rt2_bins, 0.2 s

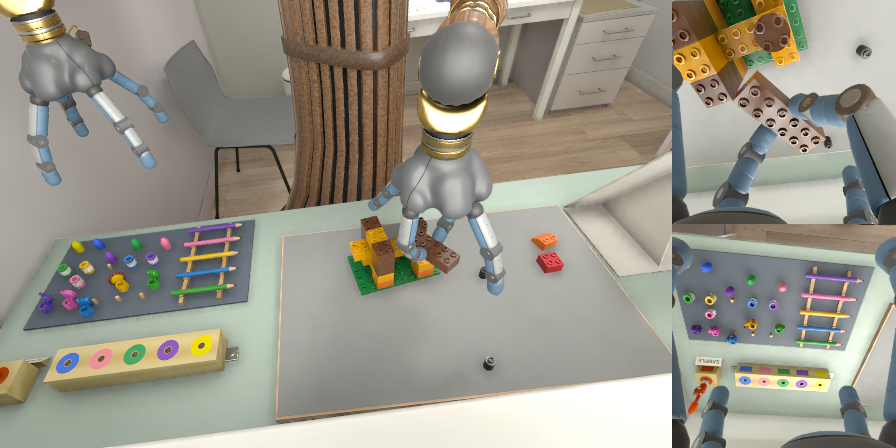R 585 -39 269, 0 0 -100, 0 100 0, 195, tips 0 -110 179, 109 0 179, 0 109 179, -109 0 179. L 422 518 150, 0 0 -100, -97 26 0, 25, tips 0 20 177, 127 0 173, -1 -25 178, -116 0 177. Base. Camera 807 642 595, -55 -45 -71, -56 82 -9

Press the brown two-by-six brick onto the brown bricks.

0 128 128 128 128 128 128 0 128 128 128 128 128 128 128 128 128 128 128 128 129 110 131 129 128 100 242 128 128 128 128 128 128 128 128 128 128 128 128 128 128 128
